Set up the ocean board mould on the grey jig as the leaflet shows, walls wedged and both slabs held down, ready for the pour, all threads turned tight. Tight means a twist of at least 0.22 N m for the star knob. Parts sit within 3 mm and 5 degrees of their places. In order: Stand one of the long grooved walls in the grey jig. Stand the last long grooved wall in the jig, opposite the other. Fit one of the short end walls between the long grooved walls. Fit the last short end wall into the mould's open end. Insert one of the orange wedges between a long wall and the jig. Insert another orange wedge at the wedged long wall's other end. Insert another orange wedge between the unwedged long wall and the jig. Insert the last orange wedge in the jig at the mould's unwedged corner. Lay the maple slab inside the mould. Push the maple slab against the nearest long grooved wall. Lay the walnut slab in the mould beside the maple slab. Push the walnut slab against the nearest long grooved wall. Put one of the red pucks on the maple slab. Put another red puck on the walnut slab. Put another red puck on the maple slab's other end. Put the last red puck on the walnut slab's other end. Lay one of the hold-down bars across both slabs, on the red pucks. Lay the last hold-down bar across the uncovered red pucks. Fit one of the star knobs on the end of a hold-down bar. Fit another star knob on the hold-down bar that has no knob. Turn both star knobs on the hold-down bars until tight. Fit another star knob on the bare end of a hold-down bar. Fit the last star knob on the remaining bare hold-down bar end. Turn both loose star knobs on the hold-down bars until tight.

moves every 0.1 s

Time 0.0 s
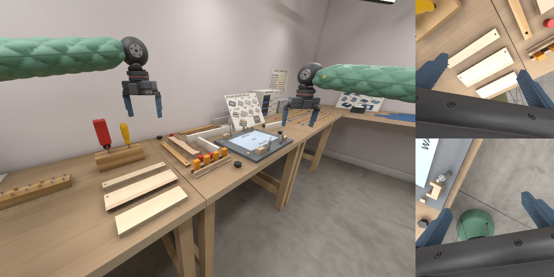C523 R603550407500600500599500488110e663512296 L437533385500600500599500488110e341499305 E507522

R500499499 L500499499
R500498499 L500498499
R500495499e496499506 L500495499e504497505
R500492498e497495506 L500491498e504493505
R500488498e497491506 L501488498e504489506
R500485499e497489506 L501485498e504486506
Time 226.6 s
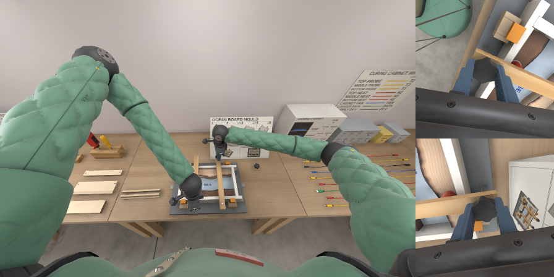C547 R515681381500600500489500599032e631611331 L483681310500600500475500597042e411539362 E500546

hold
L499498498
R499499500500493500500 L499500499500493500500e489506498
R498500500500472500500 L499501500500472500500
R498500500500452500500 L498501499500453500500
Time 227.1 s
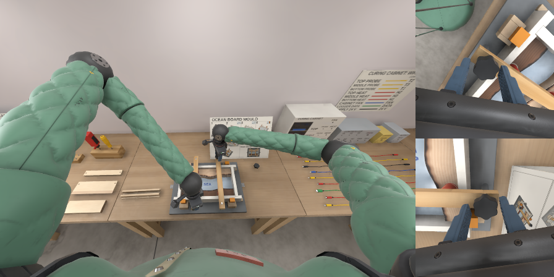C547 R515681382500600500463500593046e630609333 L482681311500600500451500587046e404542362 E500546

R498500499500444499500e497482512 L497500499500446499500
R499498499500442500500 L498500498500444499500
R500498498500441500500 L499500498500442500500
R501499498500442500500e496482511 L500500498501443500500
R500499499500441500500 L501500498501443500500
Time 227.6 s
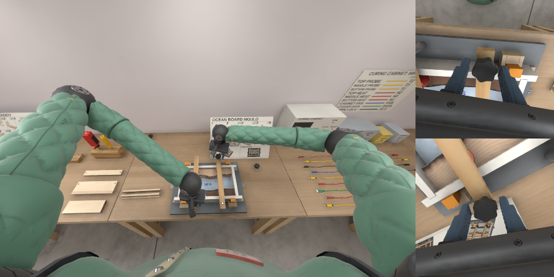C547 R516681382500600500401500514046e631599338 L483681311500600500400500503046e383565353 E500546

R500499500500442500500 L500500499500444500500
R500499499500441500500 L500500500500442500500
R500499499500441500500e495483510 L499500499500442500500e476534479
R500499499500441500500 L500500498500444500500
R500499499500441500500 L500500499501444500500
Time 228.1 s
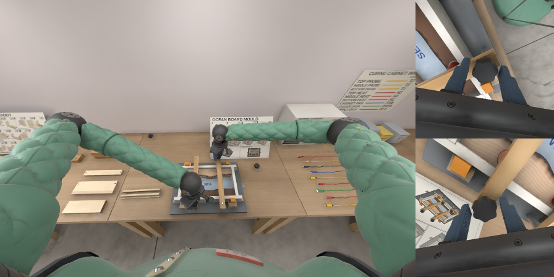C547 R516681382500600500441501419046e630589342 L483681311500600500447500415046e369585342 E500546

R500499499500442500500e493485509 L500500499501443500500
R500499499500441500500 L500500498500442500500
R500498499500441500500 L500500499500443500500e487529478
R500499498499442500500 L500500499500444500500
R501499499499441500500 L501499499501443500500
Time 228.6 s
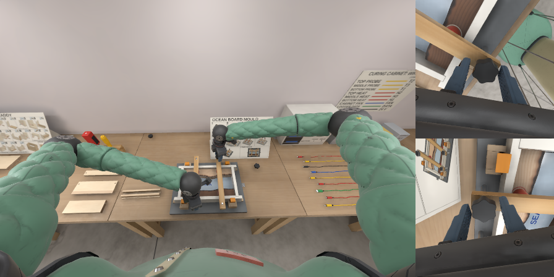C547 R516681382500600500542500409046e628581346 L483681311500600500546500411046e362602330 E500546

R500499499500443500500e491486508 L501500498501444500500e492528478
R500499499500442500500 L500500499500446500500
R500499499500442500500 L500500499500456500500
R501500499500441500500 L500500499501467500500e497515488
R500498499500441500500 L501499499501482500500
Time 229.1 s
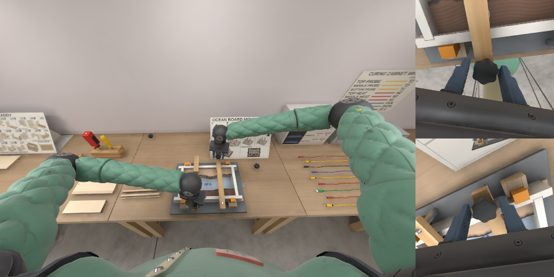C547 R516682382500600500600500493046e626573349 L483682311500600500596500471046e359615319 E500546

R501499498500443500500e489487508
R500499499500449500500
R500499499500458500460 L500499498500500500460
R501499499500477500460 L500499498500500500460
R501498499500492500460 L500499499500500500460
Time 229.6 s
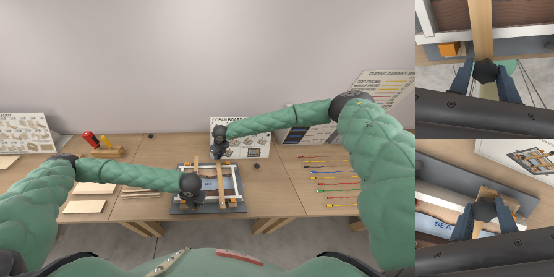C547 R516682382500600500581500559032e624568351 L483682311500600500596500473032e359616319 E500546

R501498498500499500467 L501499499500501500463
L500499499
hold
R501498498500506500500 L500499499500505500500
R501498498500525500500 L500499499500524500500
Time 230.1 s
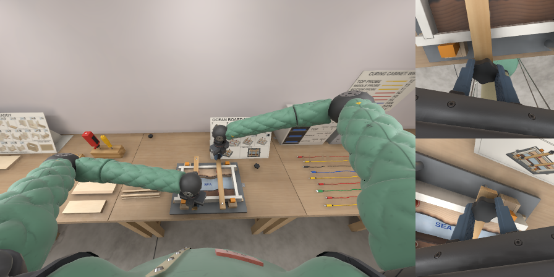C547 R516682382500600500584500554032e624568351 L483682311500600500594500467032e359616319 E500546

R501498499500545500500 L500499499500544500500e504475520
R501498499500556500500 L500499499500555500500
R501498499500559500500e501515497 L500499499500558500500
R501498499500560500500 L500499499500559500500e509466525
R501498499500558500500 L500499499500558500500
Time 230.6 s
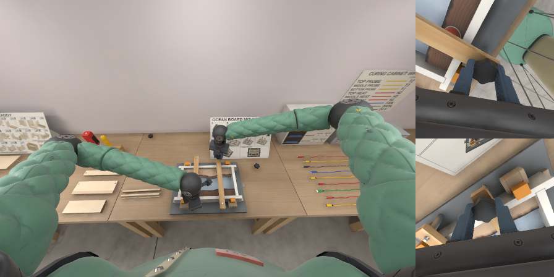C547 R516682382500600500590500457032e626574349 L483682311500600500524500403032e362602330 E500546

R501498499500560500500 L500499499500559500500e512464525
R501498498500559500500 L500499499500558500500
R501498498500559500500 L500499499500559500500
R501498498500558500500e500517495 L500499499500558500500e518462523
R501498498500559500500 L500499499500559500500
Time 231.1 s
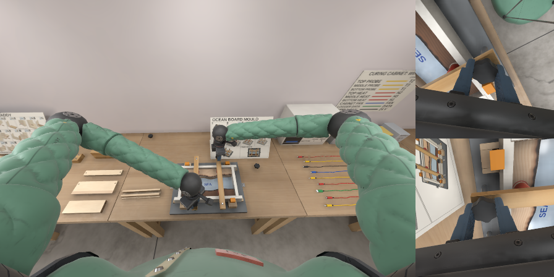C547 R516682382500600500505500400032e629583345 L483682311500600500426500432032e370585342 E500546

R501498498500558500500 L500499500500558500500
R501498498500557500500e500518495 L500499500500557500500e525458521
R501498498500559500500 L500499500501559500500
R501498498500559500500 L500499500501559500500
R501498498500558500500e499518494 L500499500501558500500
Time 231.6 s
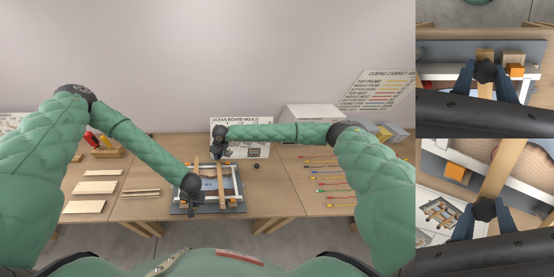C547 R516682382500600500415500447032e630592341 L483682311500600500405500530032e384564354 E500546

R501498498500558500500 L500499500501558500500
R501498498500559500500 L500499500500559500500
R501498498500560500500e498520493 L500499500500560500500
R501498498500560500500 L500499500501559500500
R501498498500557500500 L500499500501556500500e543464507
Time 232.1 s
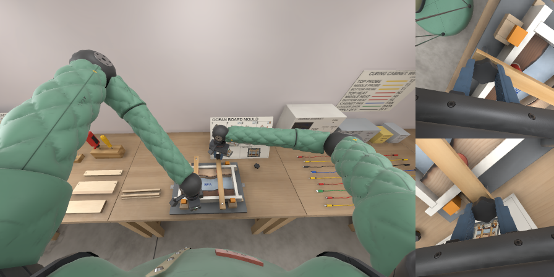C547 R515682382500600500413500549032e631601337 L483682311500600500479500598032e408541362 E500546

R501498498500556500500 L500499500500555500500e522482502
R500499498500557500500 L500499499500549500500e507494500
R500499498500557500500 L500499499500540500500e501497500
R500499498500550500500 L500499499500523500500
R500499498500539500500 L500499499500508500500
